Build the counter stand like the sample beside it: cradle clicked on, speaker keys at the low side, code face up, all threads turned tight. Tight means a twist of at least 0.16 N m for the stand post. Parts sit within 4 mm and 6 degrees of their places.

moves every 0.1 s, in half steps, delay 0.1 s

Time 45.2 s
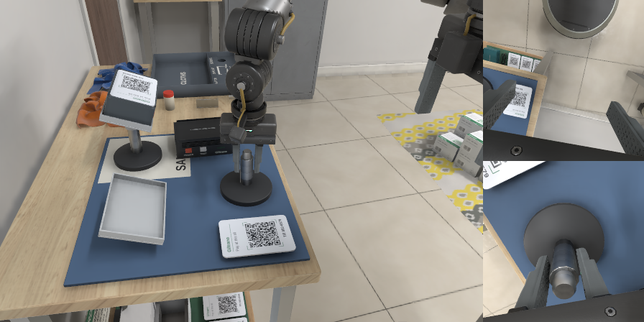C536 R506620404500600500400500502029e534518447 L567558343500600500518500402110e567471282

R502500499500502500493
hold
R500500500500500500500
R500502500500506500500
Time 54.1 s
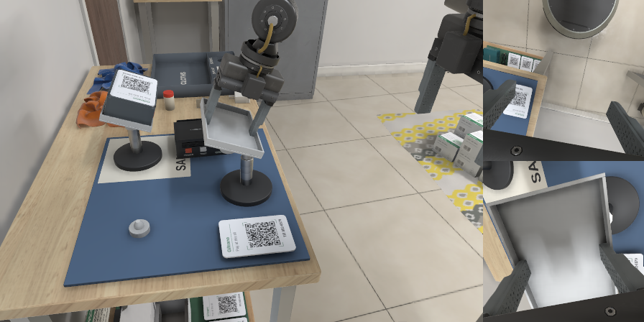C536 R499589399465594495593535513084e542506457 L567558343500600500518500402110e566472282

R528516517
R510514506
hold
hold
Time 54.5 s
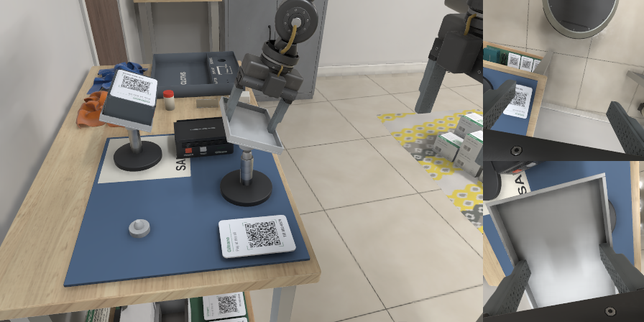C536 R506592404466594495593535513084e546507462 L567558343500600500518500402110e566472282

hold
hold
hold
hold
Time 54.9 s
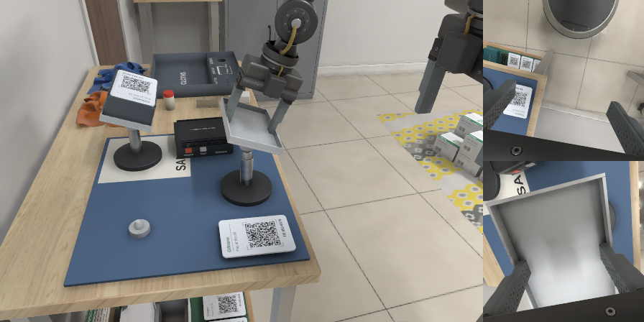C536 R506592404466594495593534513084e546507462 L567558343500600500518500402110e566472282

R500510500
R500518500
R500522500
R500520500
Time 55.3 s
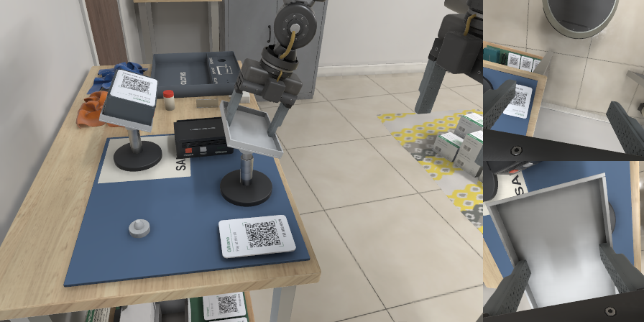C536 R506594404466594495593534513084e545509462 L567558343500600500518500402110e566472282

R502518499
R502516499
R500510500
hold
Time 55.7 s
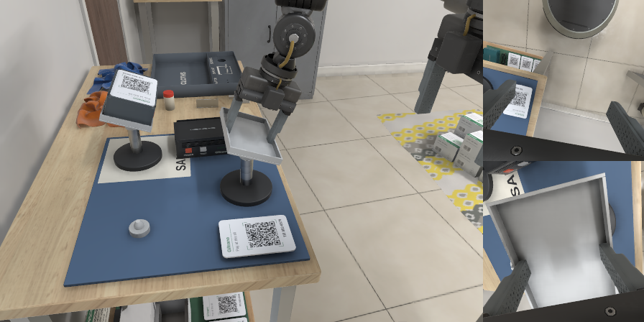C536 R506598404466594495593534513084e545511462 L567558343500600500518500402110e566472282

hold
hold
R500506500502500499500
R500512500
R498518501501500497500
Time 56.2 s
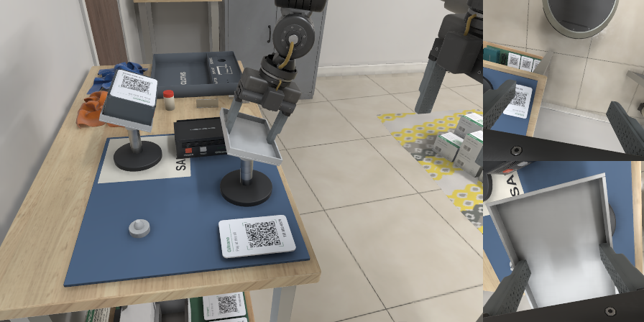C536 R506598404466594495593534513084e544511462 L567558343500600500518500402110e566472282

R498524501
R496530500
R496534500502500495500
R496534500
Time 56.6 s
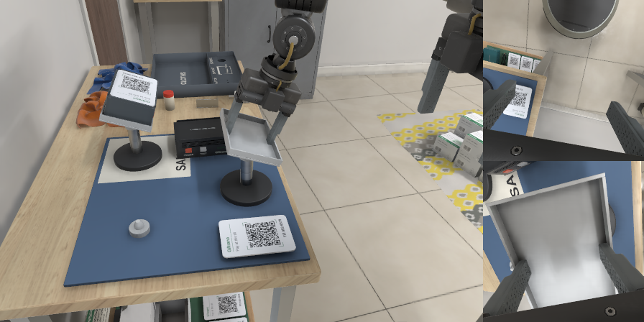C536 R506598404466594496593534513083e544512461 L568558343500600500518500402110e566472282

hold
hold
hold
R498528501500500496500
R498522501501500497500
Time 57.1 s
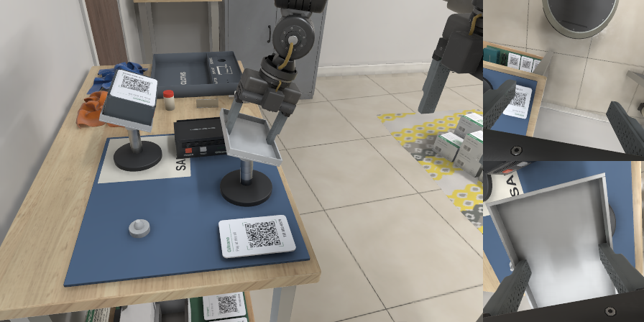C536 R506598404466594496593534513082e544512461 L568558343500600500518500402110e566472282

R498514501
R498508501
R500502500500500500500
R500496500
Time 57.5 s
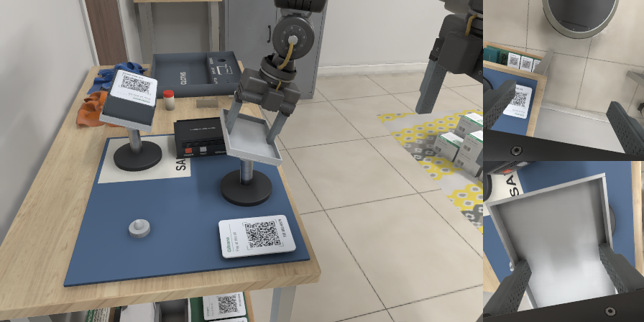C536 R506598404466594495593534513082e544512461 L568558343500600500518500402110e566472282

hold
hold
hold
R502498499500500500490
R502496499500500500490
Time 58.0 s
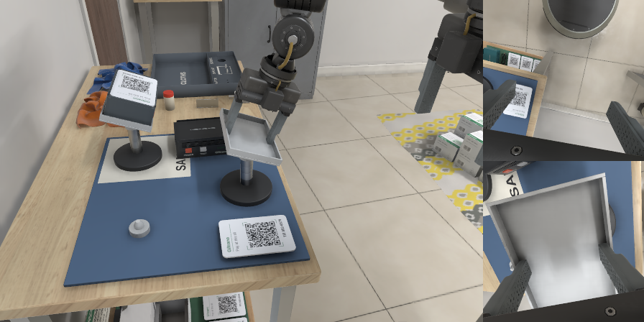C536 R506598404466594495593534513082e544512462 L567558343500600500518500402110e566472282

R507482501500500500490
R511468503
R510466510499506498500e514474508
R502468520497514495500
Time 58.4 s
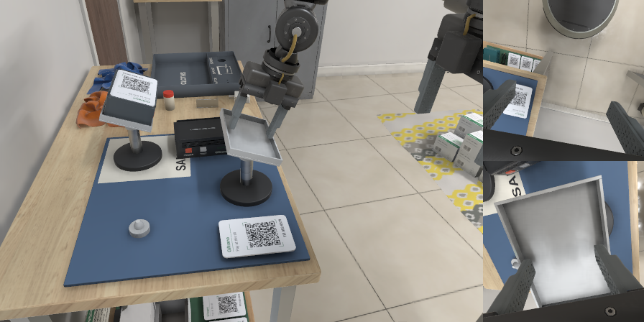C536 R507594404466594495593534512072e545510462 L567558343500600500518500402110e566472282

R490472540491528489500
R478476558488542484510
R469480575487554482500
R465482580488562479521e519492517
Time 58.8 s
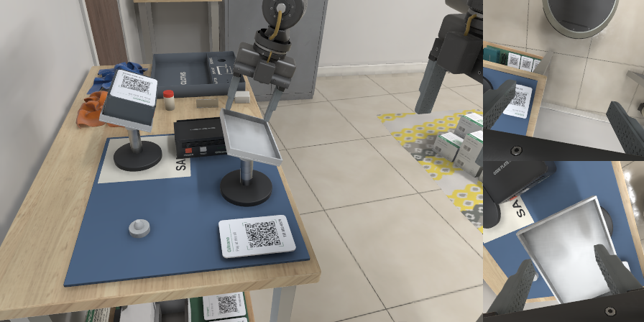C536 R505589413473596496596526489076e550507467 L567558343500600500518500402110e566472282

R461486582490566478500e508482502
R458488581493564479511e498484492
R456496577494566481500e487494485
R454508574496566481506e477504476
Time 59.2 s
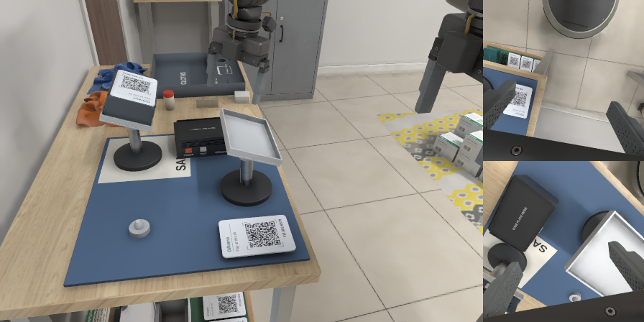C536 R496586430487599498583510445104e552505468 L567558343500600500518500402110e566472282

R452522566498566485500e466514469
R449536556500566488500e460524463
R448554543500564491500e455534457
R450570533502560495500
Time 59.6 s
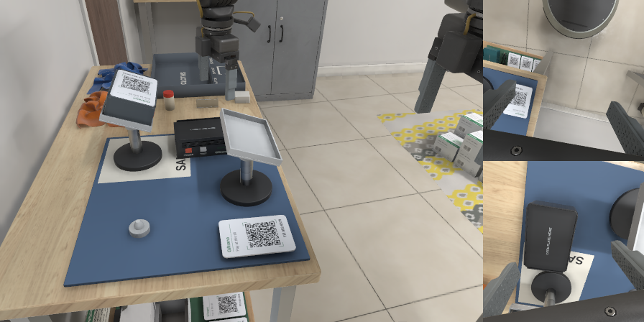C536 R487591443498600499549501413110e546507462 L567558343500600500518500402110e566472282

R456582520502548496500
R467586512502536499500
R481572504500520500500
R494550501
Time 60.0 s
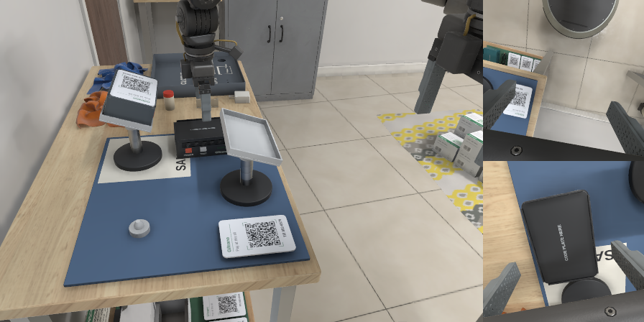C536 R479607447501600500520500402110e537518453 L567558343500600500518500402110e566472282

R499526498
R502510499501500502500
hold
hold
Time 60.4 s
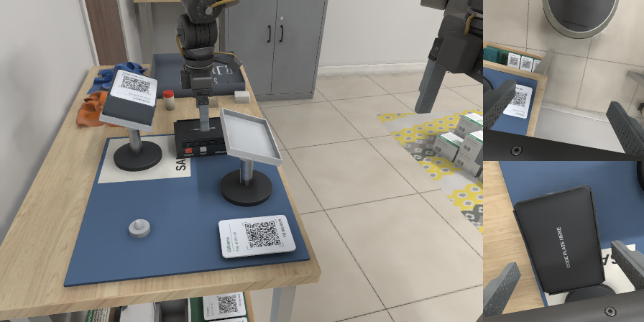C536 R478612447500600500518500402110e536523452 L567558343500600500518500402110e566472282

hold
R500514500
R500528500
R502542499
R500548500
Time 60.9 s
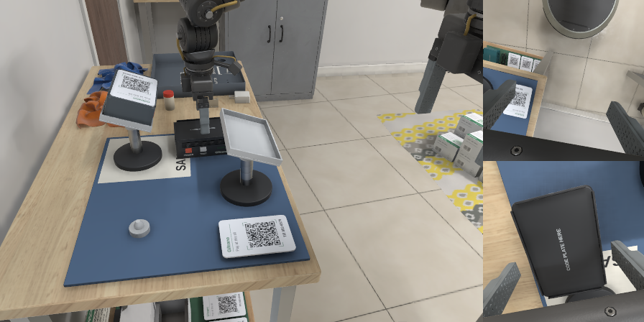C536 R478615447500600500518500402110e536525452 L567558343500600500518500402110e566472282

R500542500
R500530500
R501514497
hold
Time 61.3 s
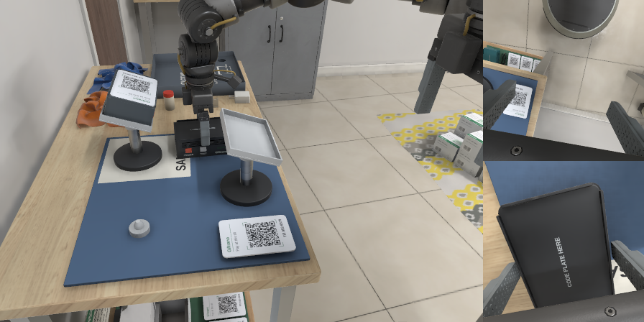C536 R478623447500600500518500402110e535530451 L567558343500600500518500402110e566472282

hold
R500500500500502500494
hold
hold
